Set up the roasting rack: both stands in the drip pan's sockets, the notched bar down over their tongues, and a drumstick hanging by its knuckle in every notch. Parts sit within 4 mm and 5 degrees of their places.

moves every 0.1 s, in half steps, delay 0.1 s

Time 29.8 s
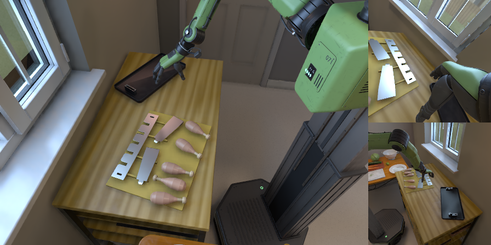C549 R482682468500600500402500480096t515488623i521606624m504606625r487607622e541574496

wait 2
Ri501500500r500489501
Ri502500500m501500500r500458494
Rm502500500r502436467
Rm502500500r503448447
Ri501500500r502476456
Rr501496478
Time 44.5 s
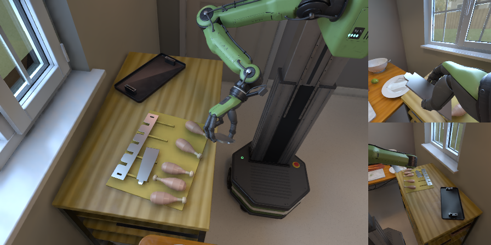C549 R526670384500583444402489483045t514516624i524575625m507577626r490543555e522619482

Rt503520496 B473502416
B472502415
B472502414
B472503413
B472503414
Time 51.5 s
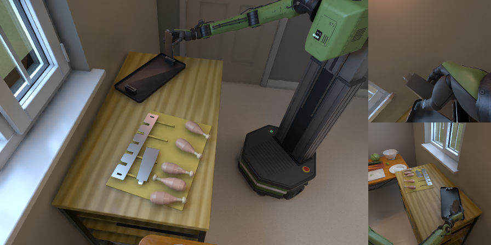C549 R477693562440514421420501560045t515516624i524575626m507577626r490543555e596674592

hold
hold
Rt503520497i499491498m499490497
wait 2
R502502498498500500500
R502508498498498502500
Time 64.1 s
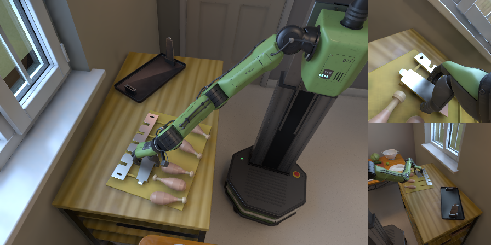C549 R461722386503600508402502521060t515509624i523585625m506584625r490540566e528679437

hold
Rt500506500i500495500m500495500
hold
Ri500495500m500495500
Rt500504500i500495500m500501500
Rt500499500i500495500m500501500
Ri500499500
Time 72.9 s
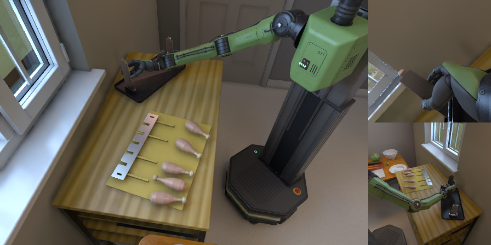C549 R429699498440512421420500560047t515515625i523577625m506578625r489543555e547677525

R502514500
R502516498498500502500
R502518500
R500522502
R502524500498500502500
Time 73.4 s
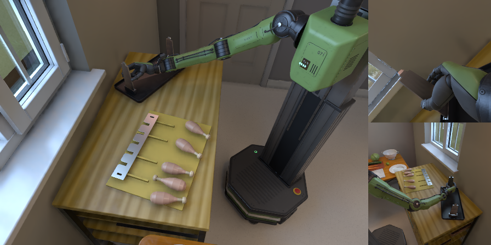C549 R429703498440510420420500560047t515515625i523577625m506578625r489543555e546679522

R502520500498500502500
R502516500
R500510500
R500504500500500502500
R500502500
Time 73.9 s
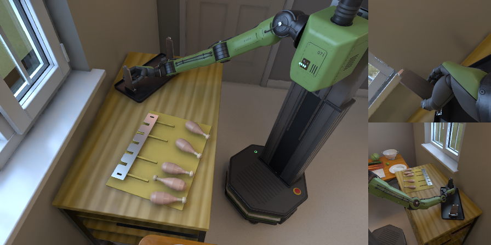C549 R429709499440509421420499560047t515515625i523577625m506578625r489543555e545680518

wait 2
Rt500510498i500495499m500495499
Rt499500500i500499500m500499500
Rt500498500i500502500m500501500
Rt500497500i500503500m500503500
Rt500497500i500504500m500504500
Rt500492500i500507500m500508500r500499503
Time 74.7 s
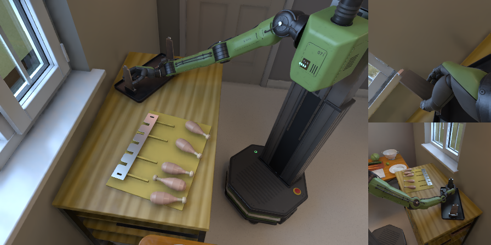C549 R429709499440509421420499560052t515513625i524579625m506580625r489543555e545680517

Rt500494500m500505500r500499505
Rt500496500r500499506
Rr500499505
Ri500501500r501499505
Rr501499504
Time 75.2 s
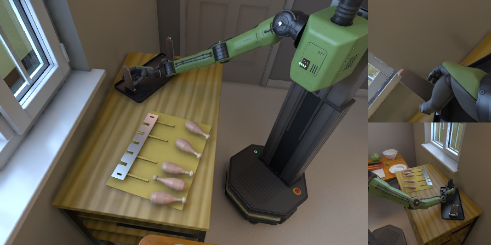C549 R429709499440509421420499560065t515506625i524586625m506586625r489542561e545680517

hold
Rr500499502
hold
R503498504500500498500
R509494511502500496500
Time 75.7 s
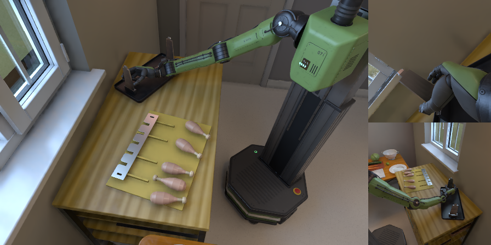C549 R429709499440509421420499560066t515506625i524587625m506586625r490540566e545680517

R516492518507498493500
R523490525512500487500
R528492520518502482500
R528502505527506481500
R527508493531508482500
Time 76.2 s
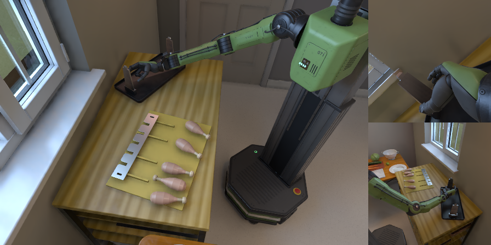C549 R434708504441525423421501561066t515506625i524587625m506586625r490540566e551677530

R530508488531510482500
R532506484531512482500
R533506480530514484500
R533506476532512484500
R536506472532512484500
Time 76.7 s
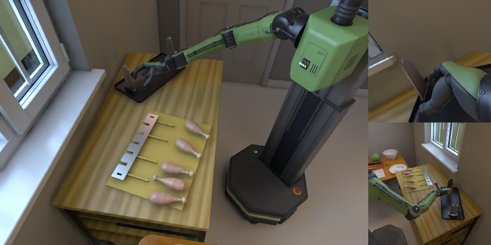C549 R442711500440555442428494569066t515506625i524587625m506586625r490540566e556673538

R532504472530512484500
R525502475526510485500
R519504480520506486500
R512504487513504492500
R507502493507502495500
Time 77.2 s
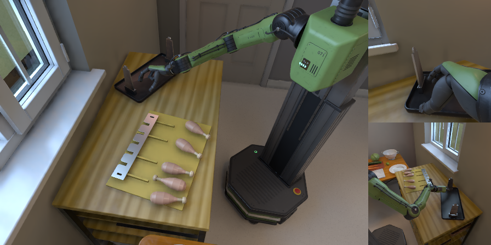C549 R450713495444574463433486573066t515506625i524587625m506586625r490540566e557677534

hold
hold
hold
B500500504
B500500514
B500500530
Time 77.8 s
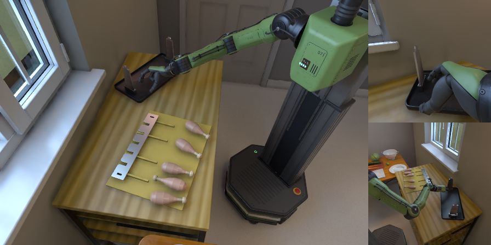C549 R450713493445576464432485572066t515506625i524587625m506586625r490540566e556678533

R499500496 B500500545
B500500557
R500500496 B500500565
B500500569
R500500498 B500500569
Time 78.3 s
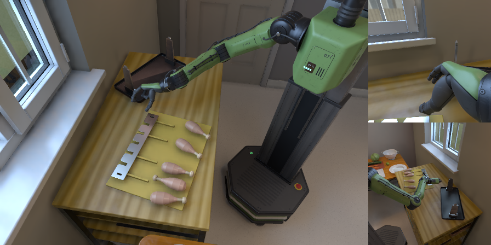C549 R447713455454576454419485557066t515506625i524587625m506586625r490540566e544678517

B500500566
B500500558
B500500547
R502498502 B500500534
R501498504 B500500520
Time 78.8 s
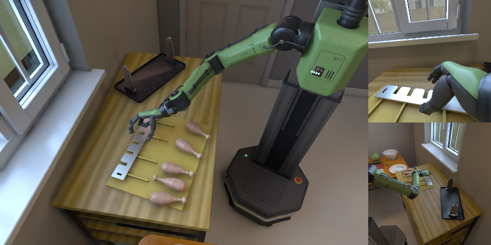C549 R452713413465576445409485538066t515506625i524587625m506586625r490540566e533679493

R500500504
R500500504
hold
hold
hold
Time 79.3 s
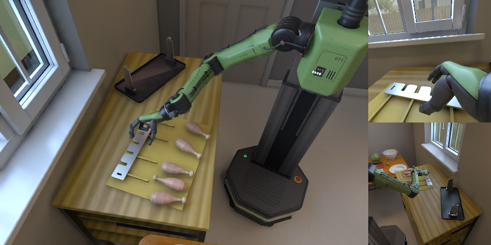C549 R453713410466576444408485536066t515506625i524587625m506586625r490540566e531678491

R492500497506502499500t500503500i500498500m500498500
R484500496514506498500t500504500i500497500
R479498491523508495500t500502500i500498500
R477496491530508490500t500506500i500497500m500497500r500500499
R481496492532508486500t499500500i500501500m501500500r500501500
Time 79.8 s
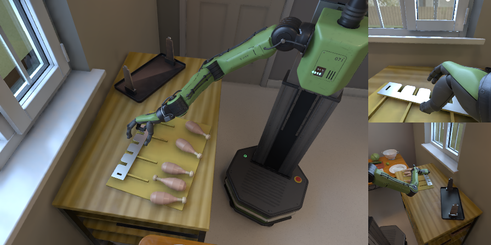C549 R449713409466583456409483538061t515509625i524584625m506585625r490540566e531681484

R487494494532504482500t500499500i500501500
R490494499533502480500i500501500m500501500
R492496503531500478500
R495498505529498477500r500499500
R497498508525498475500
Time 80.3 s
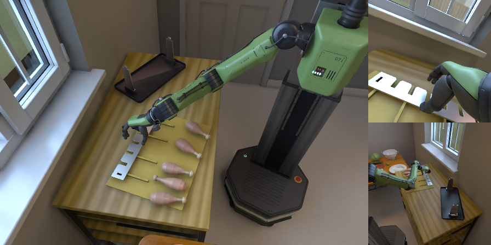C549 R446713409482597485408488536061t515509625i524585625m506584625r490541566e528681465

R499498508521498476500
R501498508519496478500
R503500506512496483500
R502498502505498491500
R502498502502500496500
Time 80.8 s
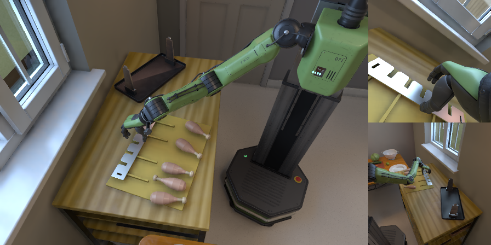C549 R447713411500600501406500533061t515509625i524585625m506584625r490540566e524676454

hold
hold
hold
R498510500
R500522500498500502500
R500532500
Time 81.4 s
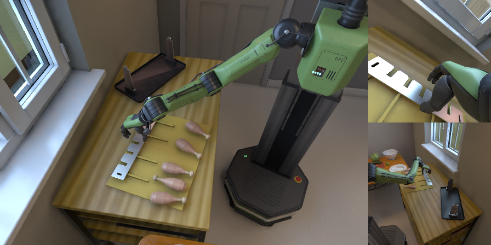C549 R447713412502600502406501533061t515509625i524585625m506584625r490540566e524675453

R500538500498500502500
R500532500498500500500
R502522500
R502512500
R502506500
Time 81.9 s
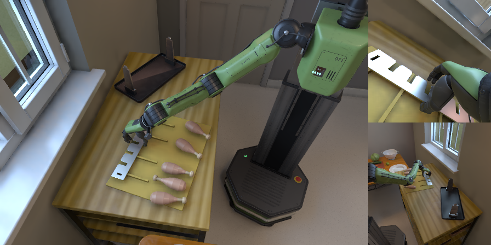C549 R447722412502600500405501533061t515509625i524585625m506584625r490540566e526678454

R500502500
hold
R500500498500500502500
hold
R500498500500500500500
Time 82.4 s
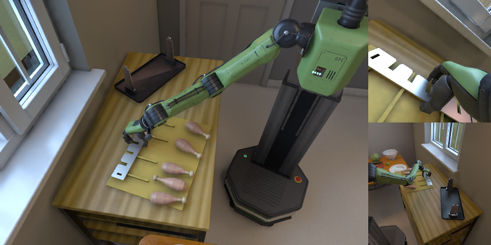C549 R447723412501600500405501533061t515509625i524585625m506584625r490540566e526678454

R500498500t500504500i500496500m500496500
Ri500495500m500495500
Rt500504500i500495500m500495500
Rt500504500i500495500m500495500
Rt500504500i500495500m500495500
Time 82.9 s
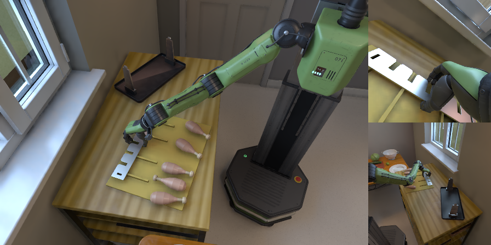C549 R447723412501600500405501533053t515512625i524580625m506580625r490540566e526678454

Rt500499500i500495500m500500499
Rt500501500i500499500m500499500
Rt500511499i500497500m500495499r500501499
Rt501522497i499492499m500490498r500500497
Rt502528495i499488498m500487497
Rr500500497
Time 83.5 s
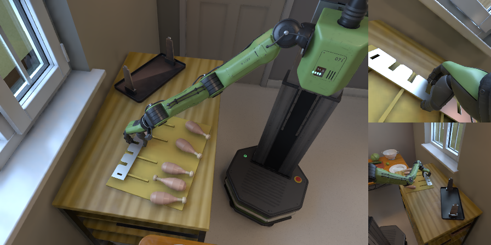C549 R447723412501600500405501533048t515514625i524576625m507578625r490540565e526678454

Rt502527494i499486497m499484496r500500497
Rr500500497
Rm498485496r500500497
Rr500501497
hold
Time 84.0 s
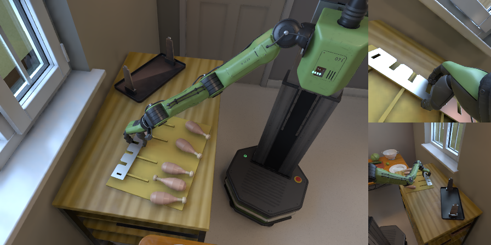C549 R447723412501600500405501532045t515516625i523575625m507577625r490540560e526678454

R500494498i500487498r500501498
R502484498502500500500
R502462498m499486496r500501498
R500442500504500500500
R500426498502502500500
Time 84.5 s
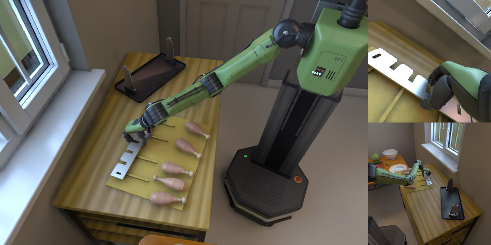C549 R447721412501600500405501532045t515516625i522575625m507577625r490541557e526677454

R499416496500504500500
R499410496500506500500
R500406496498506500500
R502406498
R502408502498502500500
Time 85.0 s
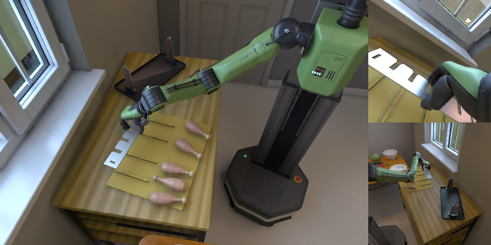C549 R447699411501600501407501536045t516516625i523575625m507577625r490542556e521670451

R499416506
R497428508
R495450505
R496470503
R498486502500500500500
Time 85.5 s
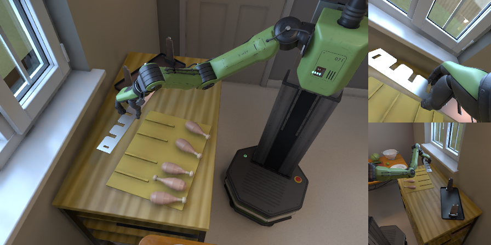C549 R446676412501600500407501537045t516516625i523575625m507577625r490542556e516662449

hold
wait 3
R502498498
R504498499
Rt500527493i501487497r500501499
hold
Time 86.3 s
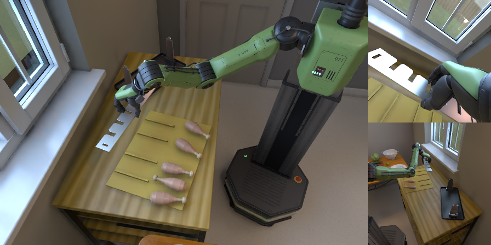C549 R446675412501600500407501537045t516516625i523575625m507577625r490542556e516661449

hold
B499500497
B494500487
Rt503527494i500489498 B488500473
B482501459
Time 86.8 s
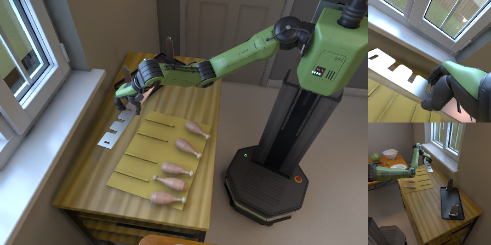C549 R446675415501600500408501538046t514515624i524575625m507577625r490543555e517661452

R501494508 B477501447
R501496506 B473502438
R502496502 B471502432
B469502429
B469502430
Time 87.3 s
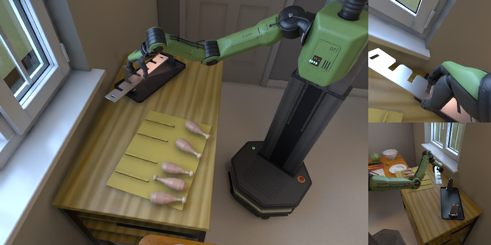C549 R450675474501600500419501559046t515515624i524575625m507577625r490543555e525661488

B470502431
B472502435
B475502443
Rt504527494m498486496 B480501455
R500498496 B485501467
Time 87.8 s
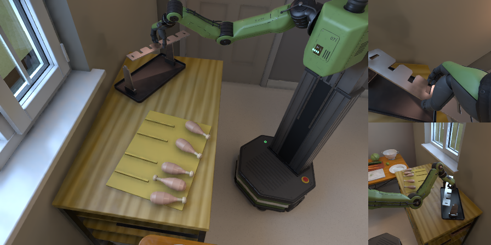C549 R469675532501600499436501577046t515515624i524575625m507577625r490543555e546661528

R499498494 B491501479
B496500493
R499500494 B497500512
B494500531
B490500546
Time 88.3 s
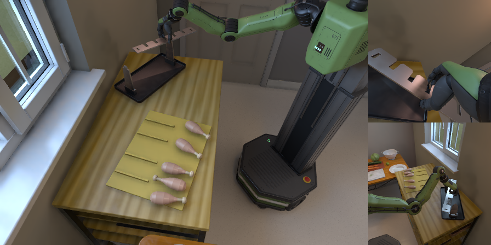C549 R473675538501600499438502578046t517515624i524575625m507576625r490543555e553661536

R506494497 B489500551
B490500545
R500498500500500500500t501528494m498486496 B493500529
hold
R498498504
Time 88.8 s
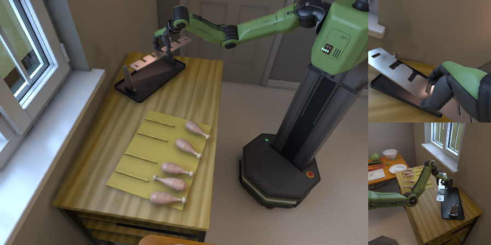C549 R472675511501600499427501568046t517515624i524575625m507576625r490543555e550661521

R500498504
hold
hold
hold
hold
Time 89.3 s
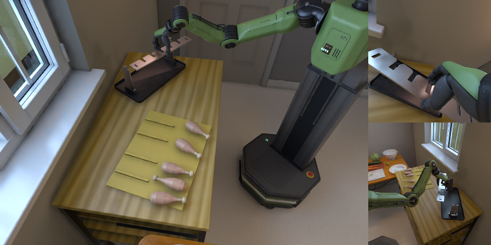C549 R472675513501600499427501569046t516515624i524575625m506576625r490543555e550661521

R486498512500498500500t500528494
R468496528500496500500
R450494546502492500500
R436496559500488500500
R437504555500488502500
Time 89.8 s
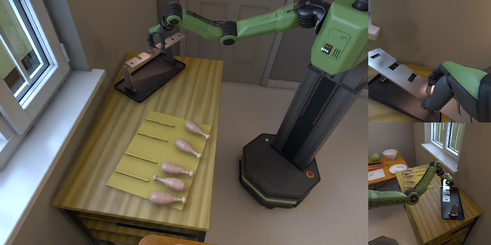C549 R463675521502600500424501565046t515515624i524575625m506576625r490543555e548657521

R448514542498488504500
R466516528
R482514516500496502500
hold
hold
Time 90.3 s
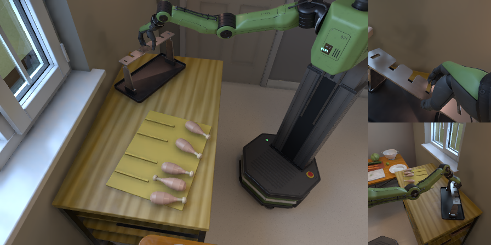C549 R453679529501600498420502559046t515515624i524575625m506576625r490543555e545647520

hold
R500498500
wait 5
R502496500
hold
R500496500
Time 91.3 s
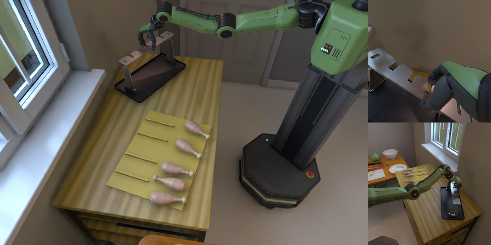C549 R452679529500600498419501559046t515515624i524575625m506576625r490543555e545647520

hold
hold
R502500498
R502506498500502502500
R502510498
R502512500500502500500
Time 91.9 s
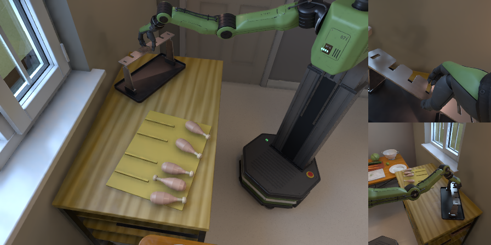C549 R452680529500600498420501560046t515515624i524575625m506576625r490543555e545648520

R502510500
R502510498
R502508498
R502508500
R502510500
